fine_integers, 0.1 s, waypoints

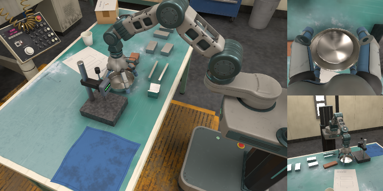R 669 30 788, 0 0 -100, 63 78 0, 160, tips 0 -92 158, 92 0 158, 0 92 158, -92 0 158. Camera 245 686 1511, 27 -61 -74, -92 -38 -3
66932,3017,78759,10437,29621,62,16040,0,-9210,15770,9227,0,15771,0,9222,15773,-9227,0,15771

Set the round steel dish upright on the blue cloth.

66925,3010,78770,10438,29619,63,13777,0,-7632,15693,7703,0,15699,0,7697,15702,-7703,0,15699
